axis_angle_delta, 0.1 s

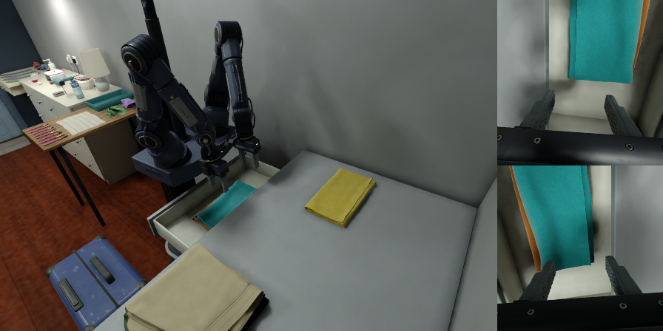R 341 -169 930, 9 -1 -100, 99 -11 9, 66. L 362 20 930, 9 -1 -100, -99 11 -9, 66. Base. Camera 939 -749 1600, -49 65 -58, 83 56 -8

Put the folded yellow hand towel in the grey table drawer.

right position: 4.0 2.6 1.2; rotation: -0.01 -1.00 -0.01 0.7
left position: 4.0 2.7 1.2; rotation: -0.02 -1.00 -0.01 0.7
base: 0.0 0.0 0.0
